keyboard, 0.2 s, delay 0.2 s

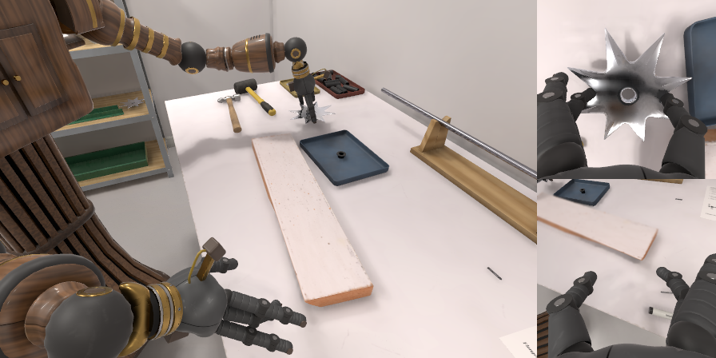R -46 429 271, 61 57 55, 68 -2 -73, 88, tips 0 -54 145, 23 103 129, 0 52 147, -23 103 129. L 140 511 1049, 27 96 5, 6 3 -100, 95, tips 0 61 146, 23 -85 142, 0 -52 147, -23 -85 142. Camera 571, -2 62 78, 100 4 0

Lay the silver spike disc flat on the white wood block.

R> a2 f1 s2 L> a4 r18 s56 e4 x15 index 0 2 0 ring 0 3 1
